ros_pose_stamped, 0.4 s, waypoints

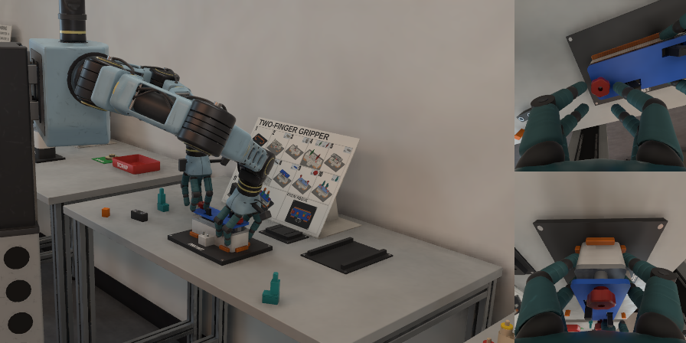R 408 -190 869, -10 33 -94, -95 -30 0, 52, tips 19 -33 131, 19 35 131, -19 35 131, -19 -33 131. L 349 -64 919, 0 0 -100, -1 -100 0, 34, tips 18 25 131, 19 -25 131, -19 -25 131, -19 24 131. Base. Camera -195 -1597 1422, 41 88 -25, 91 -42 4
right_pose: {position: {x: 0.4075, y: -0.1901, z: 0.8686}, orientation: {x: -0.794, y: 0.582, z: 0.140, w: 0.103}}
right_gripper: {position: 0.0516}
right_thumb: {thumb_x: 0.0186, thumb_y: -0.0330, thumb_z: 0.1306}
right_index: {index_x: 0.0186, index_y: 0.0348, index_z: 0.1309}
right_middle: {middle_x: -0.0186, middle_y: 0.0347, middle_z: 0.1313}
right_ring: {ring_x: -0.0186, ring_y: -0.0332, ring_z: 0.1310}
left_pose: {position: {x: 0.3489, y: -0.0636, z: 0.9185}, orientation: {x: -1.000, y: 0.004, z: 0.001, w: 0.000}}
left_gripper: {position: 0.0343}
left_thumb: {thumb_x: 0.0183, thumb_y: 0.0250, thumb_z: 0.1310}
left_index: {index_x: 0.0186, index_y: -0.0255, index_z: 0.1306}
left_middle: {middle_x: -0.0186, middle_y: -0.0249, middle_z: 0.1311}
left_ring: {ring_x: -0.0186, ring_y: 0.0245, ring_z: 0.1305}
base: {forward: 0.0000, left: 0.0000, turn_left: 0.000}

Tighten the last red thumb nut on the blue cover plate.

right_pose: {position: {x: 0.4077, y: -0.1902, z: 0.8689}, orientation: {x: -0.794, y: 0.582, z: 0.140, w: 0.103}}
right_gripper: {position: 0.0365}
right_thumb: {thumb_x: 0.0186, thumb_y: -0.0138, thumb_z: 0.1265}
right_index: {index_x: 0.0196, index_y: 0.0038, index_z: 0.1219}
right_middle: {middle_x: -0.0176, middle_y: 0.0037, middle_z: 0.1222}
right_ring: {ring_x: -0.0176, ring_y: -0.0032, ring_z: 0.1229}
left_pose: {position: {x: 0.3492, y: -0.0694, z: 0.9182}, orientation: {x: -0.986, y: -0.166, z: 0.001, w: 0.001}}
left_thumb: {thumb_x: 0.0183, thumb_y: 0.0249, thumb_z: 0.1310}
left_index: {index_x: 0.0186, index_y: -0.0254, index_z: 0.1307}
left_middle: {middle_x: -0.0186, middle_y: -0.0247, middle_z: 0.1306}
left_ring: {ring_x: -0.0186, ring_y: 0.0241, ring_z: 0.1305}
base: {forward: 0.0001, left: 0.0001, turn_left: 0.000}
